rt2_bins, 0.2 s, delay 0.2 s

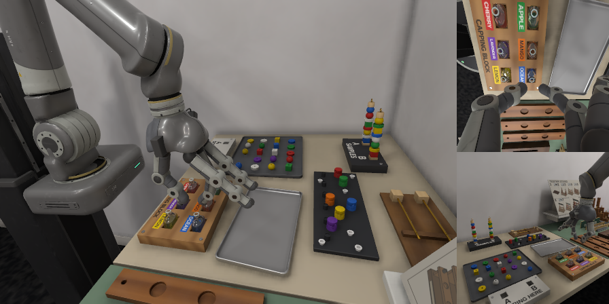R 430 -131 105, 6 -1 -100, 99 -11 6, 21, tips 0 -23 175, 30 120 161, 0 21 178, -30 124 157. Base. Camera 606 -521 391, -20 88 -43, 98 17 -11

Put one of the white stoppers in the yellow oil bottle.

0 128 128 128 128 128 128 144 128 102 134 128 128 128 128 154 133 128 128 128 128 128 128
